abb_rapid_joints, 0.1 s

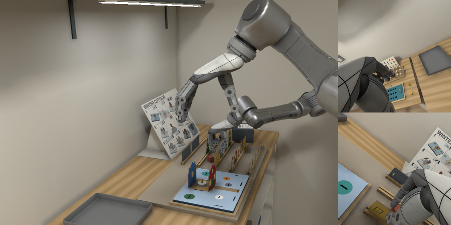R joints 6 49 -26 110 15 -67 57, 572 -416 893, 2 -1 -100, 96 -28 3, 4, tips 16 36 134, 17 65 135, 7 47 80, -11 43 71. L joints 56 66 -35 133 61 -96 68, 589 251 1249, 0 0 -100, -100 0 0, 104, tips 9 10 133, 25 -112 135, 6 -113 135, -11 -113 131. Torso joints 850. Base. Camera 575 996 1465, 14 -95 -27, -99 -13 -3
T_ROB_R: MoveAbsJ [6.4,49.2,-26.0,110.3,14.9,-66.6,56.7], vmax, fine, tool0;
T_ROB_R: g_MoveTo 4.2;
T_ROB_R: Set_thumb [16.1,35.7,134.1];
T_ROB_R: Set_index [16.8,64.8,135.4];
T_ROB_R: Set_middle [6.8,47.3,80.5];
T_ROB_R: Set_ring [-10.7,43.4,71.2];
T_ROB_L: MoveAbsJ [56.5,66.3,-34.9,132.7,61.4,-96.4,68.0], vmax, fine, tool0;
T_ROB_L: g_MoveTo 103.7;
T_ROB_L: Set_thumb [8.8,10.0,133.1];
T_ROB_L: Set_index [24.9,-112.4,134.9];
T_ROB_L: Set_middle [6.5,-112.6,135.3];
T_ROB_L: Set_ring [-11.3,-113.2,131.3];
Set_torso [849.8];
Set_base [0.0,0.0,0.0];

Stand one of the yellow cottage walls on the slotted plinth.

T_ROB_R: MoveAbsJ [6.0,48.3,-26.5,108.8,13.8,-65.2,56.6], vmax, fine, tool0;
T_ROB_R: g_MoveTo 0.0;
T_ROB_R: Set_thumb [17.1,39.5,134.1];
T_ROB_R: Set_index [17.8,60.0,135.4];
T_ROB_R: Set_middle [6.7,47.5,80.1];
T_ROB_R: Set_ring [-10.7,43.4,71.7];
Set_base [0.1,0.1,0.0];
